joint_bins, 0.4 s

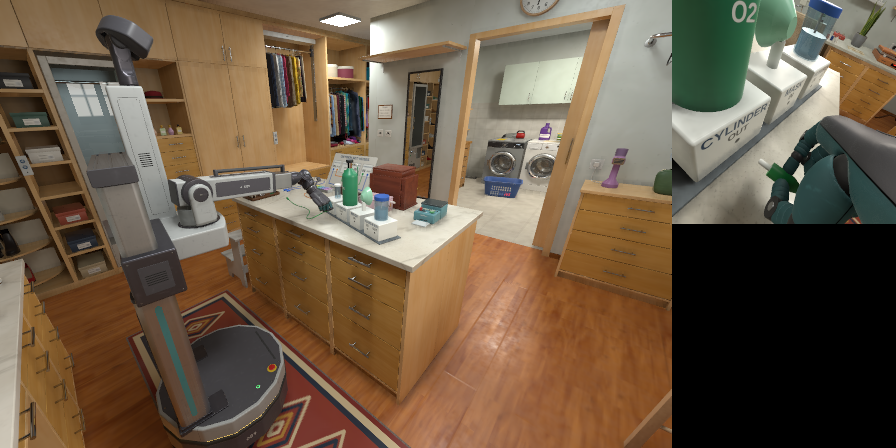R joints -7 85 83 -36 -73 104, 688 -25 949, 28 8 -96, 11 -99 -5, 0, tips 20 38 105, 19 59 103, 7 33 70, -8 28 63, -17 31 56. Torso joints 688. Base. Camera -150 -1196 1475, 56 73 -39, 79 -62 -3

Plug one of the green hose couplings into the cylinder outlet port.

130 121 133 121 125 128 0 126 118 137 125 138 137 128 127 127 128 128 128 128 128 127 128 128 128 128
